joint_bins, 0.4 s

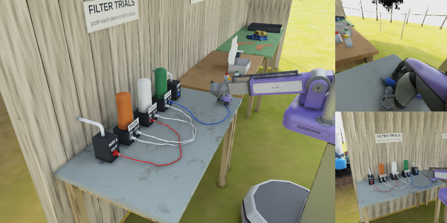R joints -10 75 102 -44 -94 160, 609 -60 1, 37 -37 -85, -70 -71 0, 14, tips 17 25 104, 18 71 105, 6 36 87, -8 32 78, -18 32 70. Torso joints 674. Base. Camera -83 1493 837, 54 -69 -48, -79 -61 -1

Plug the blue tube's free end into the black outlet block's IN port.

128 127 129 128 129 129 34 128 126 129 128 129 129 128 128 128 127 128 129 128 128 129 128 128 128 128
